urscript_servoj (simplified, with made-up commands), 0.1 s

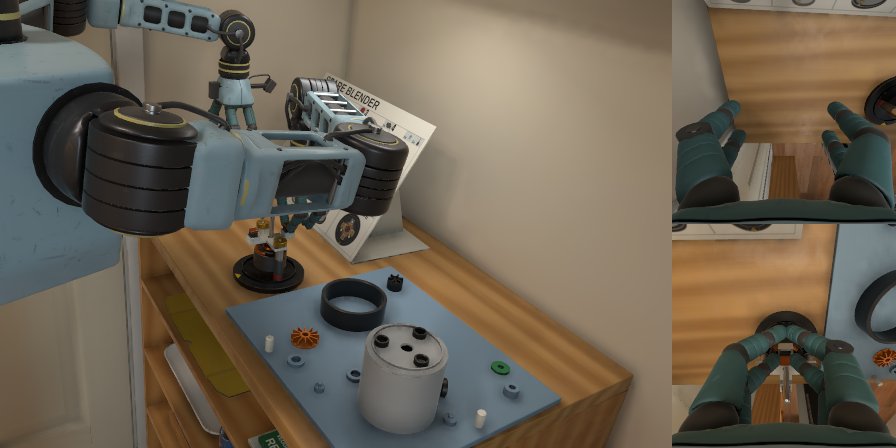R joints 80 14 -84 74 -98 90 -12, 517 -24 101, -3 3 -100, -33 -94 -2, 0, tips 19 -4 130, 19 9 131, -19 13 131, -19 -11 131. L joints 105 34 -112 68 -73 82 -77, 584 234 160, 0 0 -100, -31 -95 1, 91, tips 18 53 131, 19 -54 131, -19 -53 131, -19 53 131. Torso joints 758. Base. Camera -208 -672 577, 71 55 -44, 65 -75 10
right: servoj([1.4000, 0.2471, -1.4603, 1.2830, -1.7084, 1.5789, -0.2070])
right: rq_move(255)
right: set_thumb([0.019, -0.004, 0.130])
right: set_index([0.019, 0.009, 0.131])
right: set_middle([-0.019, 0.013, 0.131])
right: set_ring([-0.019, -0.011, 0.131])
left: servoj([1.8271, 0.5865, -1.9596, 1.1867, -1.2758, 1.4275, -1.3477])
left: rq_move(48)
left: set_thumb([0.018, 0.053, 0.131])
left: set_index([0.019, -0.054, 0.131])
left: set_middle([-0.019, -0.053, 0.131])
left: set_ring([-0.019, 0.053, 0.131])
set_torso([0.758])
set_base([0.000, 0.000, 0.0000])

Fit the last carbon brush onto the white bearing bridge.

right: servoj([1.4014, 0.2468, -1.4593, 1.2812, -1.7075, 1.5798, -0.2080])
right: rq_move(225)
right: set_thumb([0.019, -0.019, 0.132])
right: set_index([0.019, 0.021, 0.131])
right: set_middle([-0.019, 0.020, 0.131])
right: set_ring([-0.019, -0.019, 0.131])
left: rq_move(47)
left: set_middle([-0.019, -0.053, 0.132])
left: set_ring([-0.019, 0.053, 0.132])
set_base([0.000, 0.000, 0.0002])
